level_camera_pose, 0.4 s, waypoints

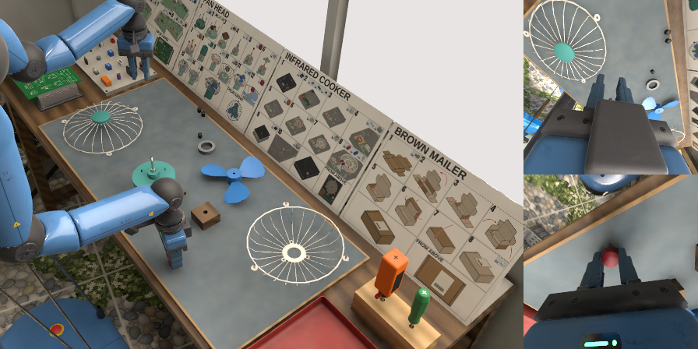R -179 1098 831, 0 100 0, -39 0 92, 28. L -322 922 1355, 0 100 -1, 100 0 -3, 24. Base. Camera 1131, 2 70 72, 100 -3 0
R455774458500600500461500592028 L420731589500600499600500497024 B500500500

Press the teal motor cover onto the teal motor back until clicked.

R455775458500600499461501592039 L420730589
